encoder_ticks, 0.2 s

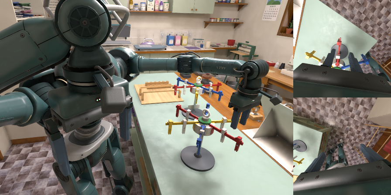R joints 147 70 -111 110 -60 115 -117, 331 -345 1290, -1 0 -100, -35 -94 0, 110. L joints 96 12 -82 49 -92 101 0, 603 114 1143, 0 2 -100, -60 -80 -1, 42. Torso joints 489. Base. Camera 503 -538 1511, -35 83 -44, 92 40 3
3726,2844,783,3294,1369,3354,720,110,3138,2184,1109,2606,999,3195,2051,42,489,0,0,2048

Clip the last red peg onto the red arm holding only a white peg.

3725,2846,782,3297,1368,3353,720,110,3186,2210,1104,2738,1036,3250,2000,60,490,0,0,2048
